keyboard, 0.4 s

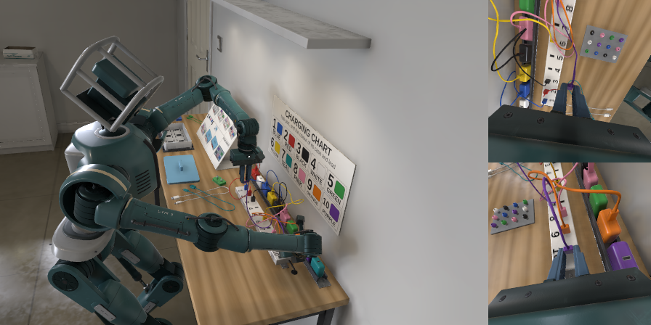R 194 870 964, -22 72 66, 95 0 32, 16. L 50 731 1187, 1 100 0, -94 1 -33, 11. Base. Camera 910, 3 49 87, 100 -6 0

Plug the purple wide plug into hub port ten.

R> r3 w1 z15 L> x11
